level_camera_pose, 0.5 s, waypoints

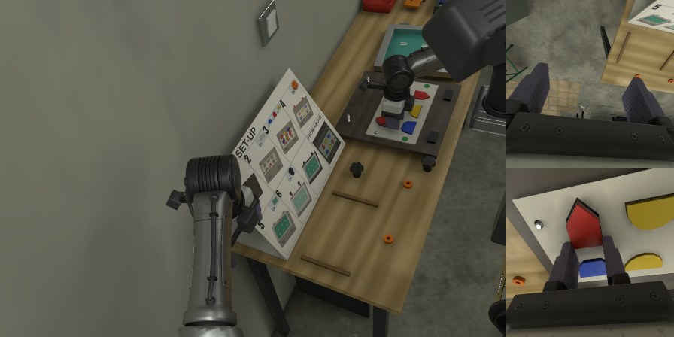R 226 987 952, 0 100 -1, 47 1 88, 33. L -167 700 436, 0 100 0, 47 0 88, 94. Base. Camera 1041, -15 75 64, 98 20 0
R556747488500600499547501588033 L458675359500600500547500588094 B500500500

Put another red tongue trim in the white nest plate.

R556748488500600500546499589023
